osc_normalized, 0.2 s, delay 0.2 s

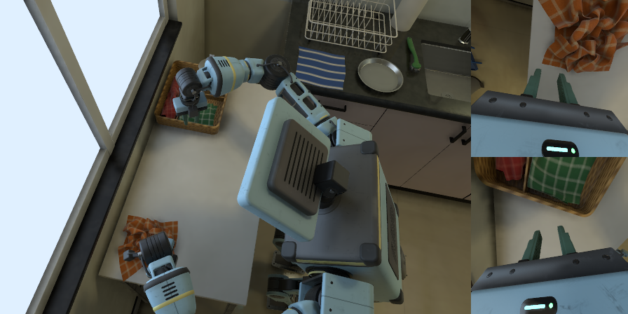R 597 -304 135, 0 -1 -100, -86 -51 0, 33. L 549 217 83, 0 -1 -100, -1 -100 1, 33. Base. Camera 368 420 1183, 3 -50 -87, -98 -19 7

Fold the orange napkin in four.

[-0.026, 0.062, -0.004, 0.001, -0.001, 0.066, 0.35, 0.000, 0.000, 0.000, 0.000, 0.000, 0.000, 0.38, 0.000, 0.000, 0.000]
